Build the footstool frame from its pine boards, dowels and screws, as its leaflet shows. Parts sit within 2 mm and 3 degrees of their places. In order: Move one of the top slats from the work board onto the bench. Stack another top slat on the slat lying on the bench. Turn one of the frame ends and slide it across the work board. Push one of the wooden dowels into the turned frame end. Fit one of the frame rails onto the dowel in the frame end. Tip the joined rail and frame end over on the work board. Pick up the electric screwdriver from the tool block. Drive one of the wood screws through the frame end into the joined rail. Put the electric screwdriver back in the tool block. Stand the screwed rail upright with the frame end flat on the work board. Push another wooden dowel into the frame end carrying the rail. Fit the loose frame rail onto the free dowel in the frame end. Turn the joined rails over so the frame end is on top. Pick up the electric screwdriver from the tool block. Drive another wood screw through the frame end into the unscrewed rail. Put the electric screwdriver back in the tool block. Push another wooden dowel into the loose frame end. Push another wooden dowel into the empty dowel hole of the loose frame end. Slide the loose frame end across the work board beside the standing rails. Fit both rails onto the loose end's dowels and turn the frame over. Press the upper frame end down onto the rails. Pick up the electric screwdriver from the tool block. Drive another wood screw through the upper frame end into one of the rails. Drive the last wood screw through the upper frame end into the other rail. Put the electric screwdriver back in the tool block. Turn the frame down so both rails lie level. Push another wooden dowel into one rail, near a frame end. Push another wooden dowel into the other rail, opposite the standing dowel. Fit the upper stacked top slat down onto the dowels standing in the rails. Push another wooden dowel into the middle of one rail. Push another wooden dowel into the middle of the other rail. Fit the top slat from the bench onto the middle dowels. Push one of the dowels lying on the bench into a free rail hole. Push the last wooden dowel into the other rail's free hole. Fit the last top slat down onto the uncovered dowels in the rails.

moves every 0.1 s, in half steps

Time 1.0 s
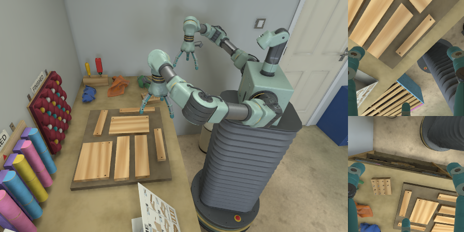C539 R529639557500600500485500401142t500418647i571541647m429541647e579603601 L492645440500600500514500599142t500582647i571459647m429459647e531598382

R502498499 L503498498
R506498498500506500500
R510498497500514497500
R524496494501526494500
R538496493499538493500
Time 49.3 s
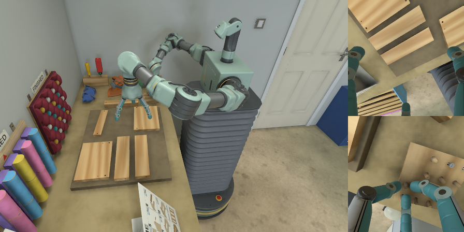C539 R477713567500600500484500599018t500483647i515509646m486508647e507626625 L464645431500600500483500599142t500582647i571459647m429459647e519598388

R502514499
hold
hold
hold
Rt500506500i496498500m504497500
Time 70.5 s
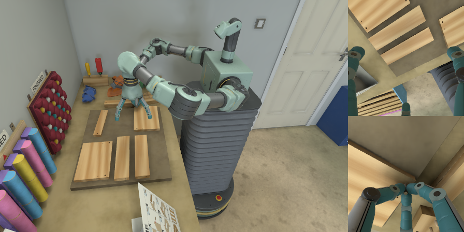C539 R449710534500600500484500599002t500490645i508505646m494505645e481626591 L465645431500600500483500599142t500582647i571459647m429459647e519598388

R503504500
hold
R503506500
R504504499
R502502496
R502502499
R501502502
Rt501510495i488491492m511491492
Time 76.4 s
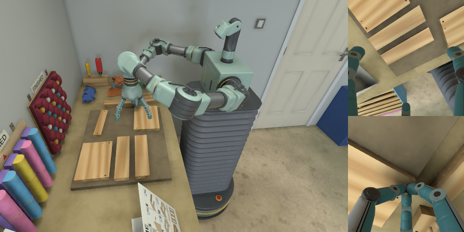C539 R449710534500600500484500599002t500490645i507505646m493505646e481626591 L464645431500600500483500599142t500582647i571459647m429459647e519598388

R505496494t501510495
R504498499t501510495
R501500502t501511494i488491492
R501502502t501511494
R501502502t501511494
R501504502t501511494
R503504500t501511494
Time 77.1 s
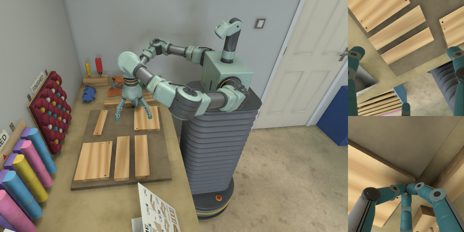C539 R449710533500600500483500599002t500490645i507505645m493505645e481626591 L465645431500600500483500599142t500582647i571459647m429459647e519598388

R503502498t501511494
R500500497t501511494
Rt501511494i489491493
R502498496t501510494
R501496494t501510494i488491492
R498498494t501510494
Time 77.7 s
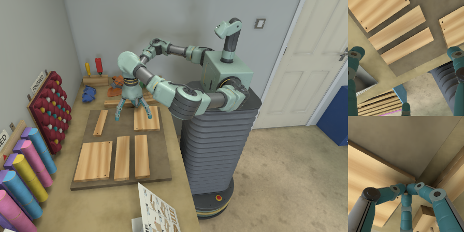C539 R449710533500600500484500599002t500490645i507505646m493505646e481626591 L465645431500600500483500599142t500582647i571459647m429459647e519598388

R496496495t501510495
R498496497t501511495
R499498498t501510494
R502500499t501511494
R503502500t501511494
R503504500t501511494
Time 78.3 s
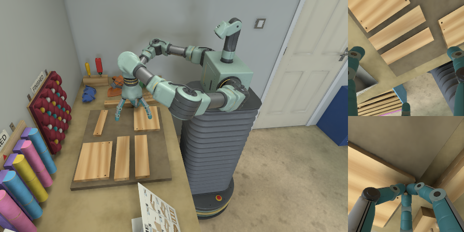C539 R448710532500600500483500599002t500490645i507505645m493505646e481626590 L465645431500600500483500599142t500582647i571459647m429459647e519598388

Rt501510494
R502504503t501510494
R504504505t501510495
R502500503t501510495
R501500504t501511494
R502500506t501511494m511492493
R499498508t501511494
Rt501511494i489492493
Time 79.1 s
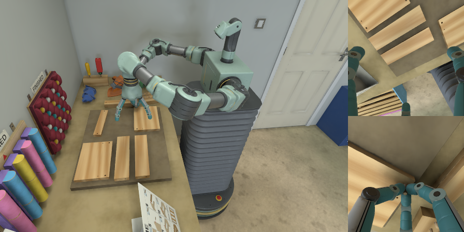C539 R448710533500600500483500599002t500489645i507505645m493504645e481626590 L465645431500600500483500599142t500582647i571459647m429459647e519598388

Rt501511494
R499496506t501511494
R499498506t501511494
R499500506t501511494
R501504502t501511494
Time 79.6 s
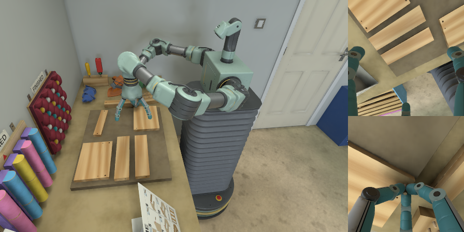C539 R448710534500600500483500599002t500489645i507505645m493504645e481626591 L464645431500600500483500599142t500582647i571459647m429459647e519598388

R503506500t501512494
Rt501512494
R503504500t501511494
R504502499t501511494
R504500502
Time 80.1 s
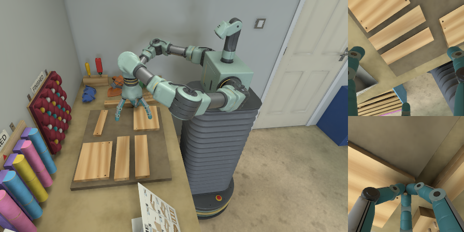C539 R448710534500600500484500599002t500490645i507505645m493505645e481626591 L465645431500600500483500599142t500582647i571459647m429459647e519598388

hold
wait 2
R503496500t501506497i494496497m506496497
R503492500t500499500i499500500m501500500
R503480500t500498500i501501500m499501500
R504468502t500498500i502501500m498501500
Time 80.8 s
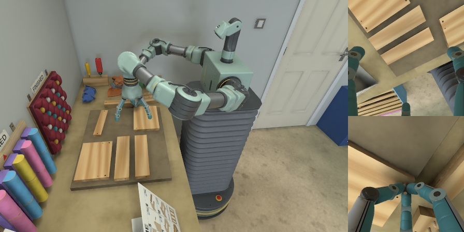C539 R448709534500600500483500599005t500488646i508506646m492505646e481625591 L464645431500600500483500599142t500582647i571459647m429459647e519598388

R502460503498500501500t500497499i503501499m497502499
R503464508t500498500i504502500m495502500
R504476515i504502500
R503488520t500498501i504502501m496502501
R502496519
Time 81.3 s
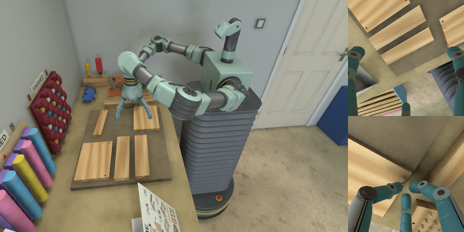C539 R448703536500600500484500599013t500485646i513508646m487508646e482622594 L465645431500600500483500599142t500582647i571459647m429459647e519598388

R503500513t500498501
R502504506
R502512503
R502518499
R503522498m499500500
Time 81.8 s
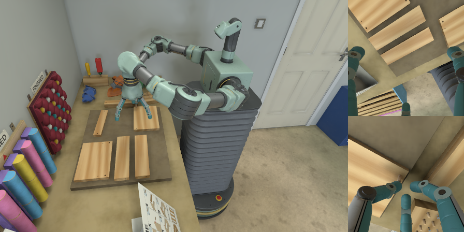C539 R448705538500600500484500599017t500483646i514508646m486508646e483623595 L465645431500600500483500599142t500582647i571459647m429459647e519598388

R504524495
R503530498
R503534498t500497502
R503538500t500495503
R502534503t500492504
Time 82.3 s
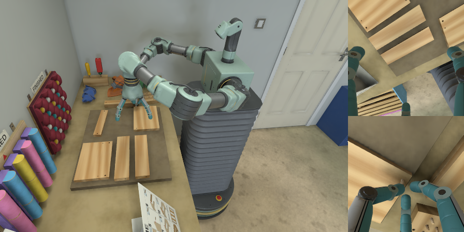C539 R448708536499600499483501599013t500489643i514508646m485508646e482625594 L465645431500600500483500599142t500582647i571459647m429459647e519598388

Rt500490506
Rt500487508
Rt500485509
Rt500483509
R500526510t500481509
R500514513t500480509
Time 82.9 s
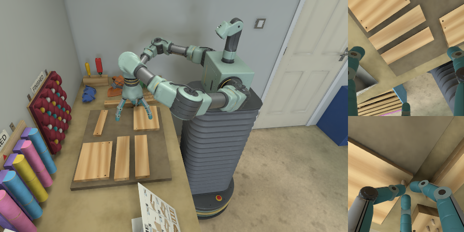C539 R448708536499600498483502599012t500490642i514508646m485508646e482626594 L465645431500600500483500599142t500582647i571459647m429459647e519598388

R501498514t500478510
R500480513t500478509
R501460507t500480507
R502436506t500496501
R505418506t500511496
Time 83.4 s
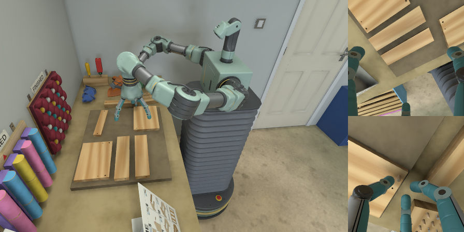C539 R447703538500600499483501599027t500468652i514508646m485508646e483622595 L464645431500600500483500599142t500582647i571459647m429459647e519598388

R506424508t500514495
R503442508t500510496
R501466504
hold
hold
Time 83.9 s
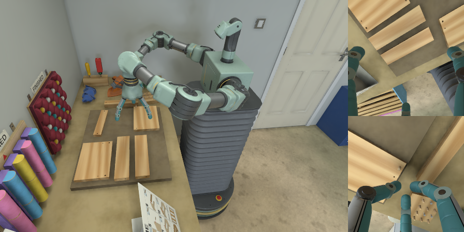C539 R448692539500600500483500599018t500482647i514508646m485508646e485615597 L465645431500600500483500599142t500582647i571459647m429459647e519598388

Rt500501500
hold
B500501501
B501505511
B503513528
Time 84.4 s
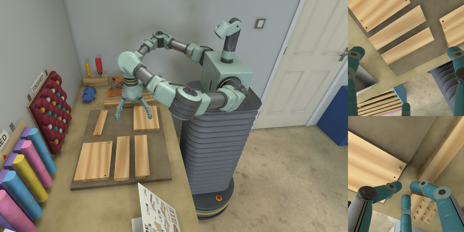C539 R447692538500600499483501599017t500483647i514508646m485508646e484615596 L465645430500600500482500598142t500582647i571459647m429459647e520598387

B504520544
B504523548
B503519539
B502510520
hold
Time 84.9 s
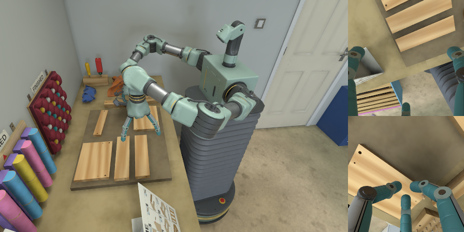C539 R444692509500600501470500595017t500483647i514508646m485508646e473615573 L475646404500600501470499595142t500582647i571459647m429459647e536598370

hold
hold
hold
hold
hold
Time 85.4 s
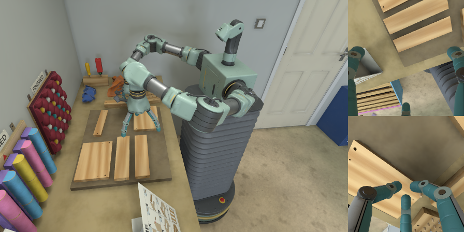C539 R444692513500600499471501596017t500483647i514508646m485508646e473615574 L475644409500600499470501595142t500582647i571459647m429459647e535598371

hold
hold
hold
hold
hold
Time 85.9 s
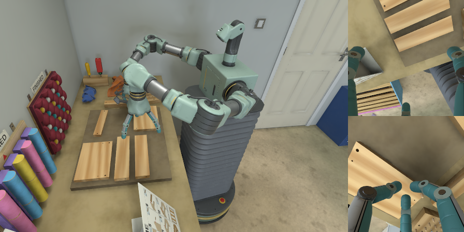C539 R444692512500600500470500596017t500483647i514508646m485508646e473615574 L475645407500600500470500595142t500582647i571459647m429459647e535598371

R504496495500494500500t500496500i504502500m496502500 L507496499
R506494485500486500500t500487500i512507500m489506500 L512494499
R513490467500476500500t500479500i518510500m482510500 L516490501
R518486448500466500500t500475500i523513501m478513501 L518486501
R524482423500458500500t500473499i525514500m476514500 L522484503
